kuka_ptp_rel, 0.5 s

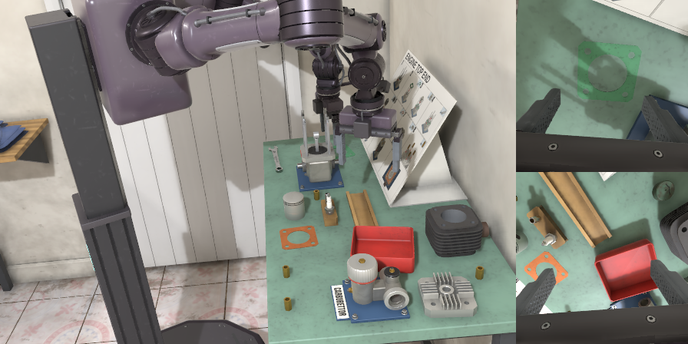R joints 114 59 -129 109 -69 5 99, 441 -306 182, 0 0 -100, 61 -79 0, 110. L joints 84 9 -119 55 -62 11 130, 579 98 62, 0 1 -100, -17 -98 -1, 94. Torso joints 811. Base. Camera -161 -1216 755, 31 83 -47, 91 -41 -11

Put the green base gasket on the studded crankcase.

R: PTP_REL {A1 -6.51, A2 4.11, A3 2.58, A4 -0.10, A5 1.20, A6 -4.79, A7 -3.50}
L: PTP_REL {A1 -3.66, A2 -5.74, A3 -2.33, A4 -10.71, A5 1.55, A6 3.27, A7 -2.50}
SET_torso({t1 1.4})
